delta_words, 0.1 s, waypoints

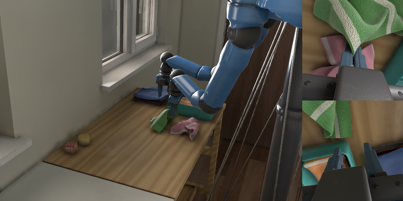R 108 765 1906, -2 100 1, -89 -2 45, 44. L 151 785 1710, -2 98 18, 31 -16 94, 7. Base. Camera 875, 2 39 92, 100 -4 0

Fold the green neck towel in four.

R left 2 down 31 near 12 ccw 1 open 1 L left 13 up 22 near 19 tipaway 1 ccw 3 close 2 B500500500
